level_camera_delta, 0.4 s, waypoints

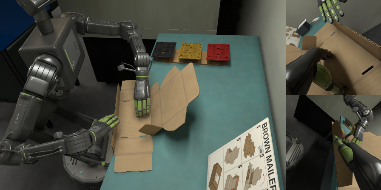R -261 801 579, 7 98 18, 31 -19 93, 28, tips 56 104 75, 26 141 100, 4 153 102, -17 145 98, -40 123 85. L -104 824 773, 0 100 -2, 13 2 99, 96, tips 15 8 123, 21 -106 124, 4 -107 125, -13 -107 122, -28 -103 103. Base. Camera 1690, -8 69 72, 99 11 0

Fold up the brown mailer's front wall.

R479478485495502504491t500500500i501502497m499479517r500500500l500500500 L502506501501502500500t501499500i501500500m500502501l500499499 B500500500
